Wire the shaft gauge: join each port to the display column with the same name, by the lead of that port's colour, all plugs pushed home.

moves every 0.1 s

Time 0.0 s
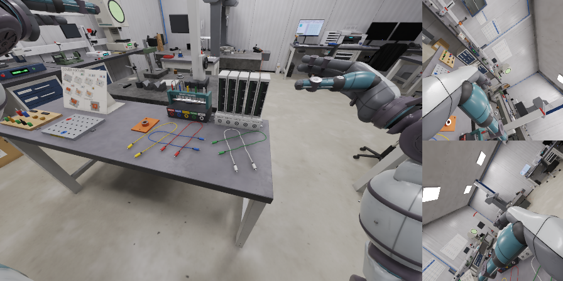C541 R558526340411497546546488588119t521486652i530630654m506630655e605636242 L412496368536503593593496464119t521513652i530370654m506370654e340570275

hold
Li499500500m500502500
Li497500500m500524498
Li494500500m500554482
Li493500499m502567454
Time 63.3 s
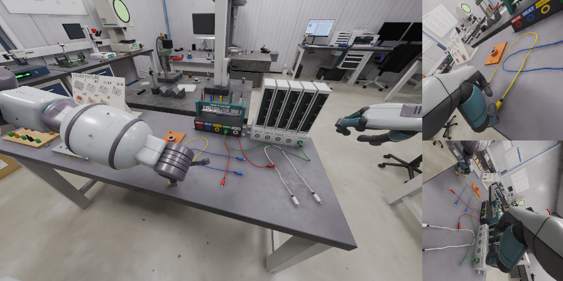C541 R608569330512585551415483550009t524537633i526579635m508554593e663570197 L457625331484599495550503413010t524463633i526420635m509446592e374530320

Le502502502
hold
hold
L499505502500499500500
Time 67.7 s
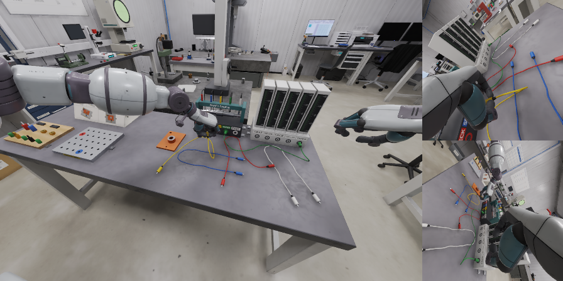C541 R608569331512585551415483550009t524537633i526579635m508554593e663570198 L495613386500598519402503482000t523454632i527428635m509444578e376526321

L514509522500518500500
L515514525500520499500e524527518
L516519528500520499500e530531520
L515526530500519500500e535533520
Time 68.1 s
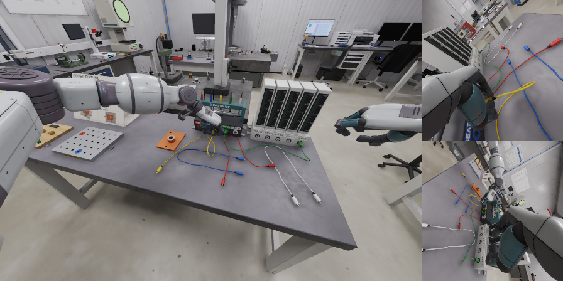C541 R608569330512585551415483550009t524537633i526579635m508554593e663570198 L503620399506598518401503514000t523454632i527428635m509444578e387537329

L513529530501516500500e536532518
L509524523501510500500e528522512
L505514514
L502502507501501500500
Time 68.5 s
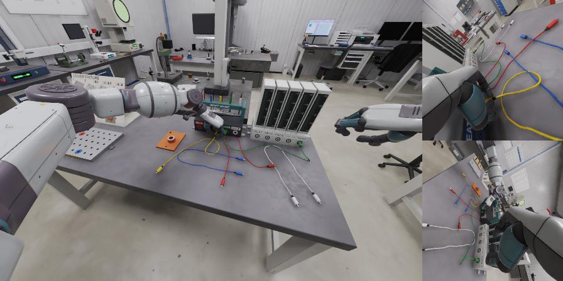C541 R608569331512585551415483550009t524537633i526579635m508554593e663570197 L506629408508598517404503526000t523454632i527428635m509444578e399547334

Lt507478488i505522485
Lt506482491i504519488m500500499
L500501500t506486494i503516491m500499498
L500501500t505489496i502512493
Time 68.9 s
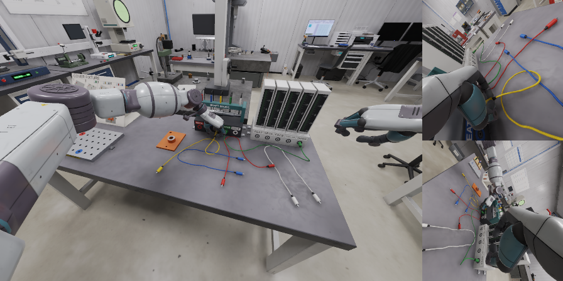C541 R608569331512585551415483550009t524537633i526579635m508554593e663570197 L506629408508598517404503526000t524455632i527428635m509443577e400547335

Lt505490496i502511494m500500499
Lm500501501
hold
hold
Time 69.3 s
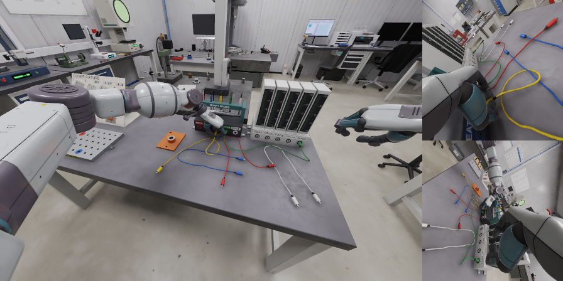C541 R608569331512585551415483550009t524537633i526579635m508554593e663570198 L506629408508598517404503526000t526455633i527428635m509444577e400547335

L501500504499504501500
L503499508499507501500
L503500508t502488494i502512493m500500501
L501500505500502501500t503485493i503514492
